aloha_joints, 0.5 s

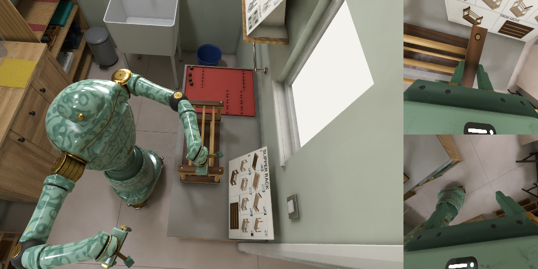R joints 139 76 -108 106 158 -139 84, 404 -424 310, 0 0 -100, 0 -100 0, 110. L joints 104 0 -81 58 117 -119 114, 605 0 244, 23 7 -97, 30 -95 0, 29. Torso joints 304. Base. Camera 660 -317 1297, -12 41 -90, 94 35 3
[1.812, -0.003, -1.419, 1.010, 2.036, -2.075, 1.994, 0.26, 2.423, 1.332, -1.879, 1.850, 2.762, -2.418, 1.459, 1.00, 0.304, 0.000, 0.000, 0.000]

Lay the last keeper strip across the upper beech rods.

[1.786, 0.001, -1.426, 1.021, 2.004, -2.049, 1.987, 0.00, 2.423, 1.332, -1.879, 1.850, 2.762, -2.418, 1.459, 1.00, 0.304, 0.000, 0.000, 0.000]
